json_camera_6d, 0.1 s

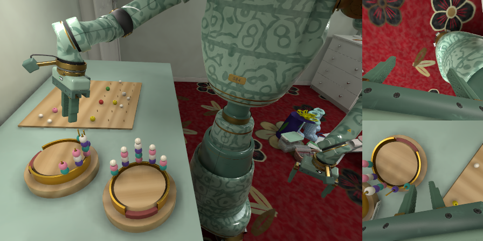R -312 -15 572, -25 88 39, -74 -44 51, 27. L 489 256 798, -7 81 58, -85 -36 39, 110. Base. Camera 1282, 8 -81 -57
{"right": {"position": [-0.312, -0.015, 0.572], "rotation": [-0.619, 0.166, -0.768, -0.744, -0.438, 0.505], "gripper": 0.027}, "left": {"position": [0.489, 0.256, 0.798], "rotation": [-0.526, 0.459, -0.716, -0.847, -0.356, 0.395], "gripper": 0.110}, "base": [0.000, 0.000, 0.000]}

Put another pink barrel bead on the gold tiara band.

{"right": {"position": [-0.346, -0.039, 0.603], "rotation": [-0.668, 0.135, -0.732, -0.695, -0.464, 0.549], "gripper": 0.027}, "left": {"position": [0.489, 0.256, 0.798], "rotation": [-0.527, 0.459, -0.716, -0.847, -0.355, 0.395], "gripper": 0.110}, "base": [0.000, 0.000, 0.000]}
